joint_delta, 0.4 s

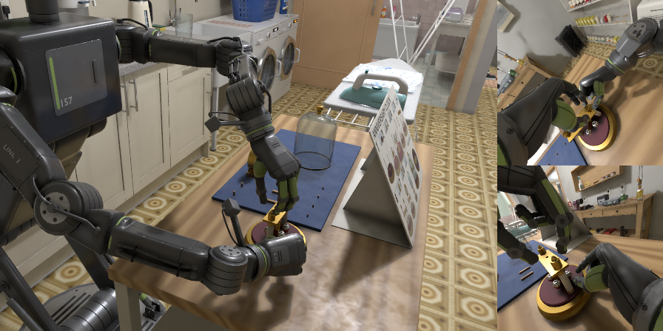R joints 55 9 -34 34 105 -58 -28, 634 -11 50, -25 80 -55, 89 42 20, 0, tips 12 36 125, 16 57 126, 6 44 75, -10 40 66, -21 39 59. L joints 89 17 -90 80 60 -63 50, 597 -13 139, 2 0 -100, -93 36 -1, 28, tips 15 -25 124, 23 -68 126, 6 -68 125, -10 -40 66, -21 -39 59. Torso joints 440. Base. Camera 814 -677 596, -34 81 -47, 91 41 6

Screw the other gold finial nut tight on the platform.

R502498503496499493497501t502501500i500500500m500500500r500501500l500500500 L499494501487506500492499t500500500i500500500m501500501r500500499l500500500 B500500500
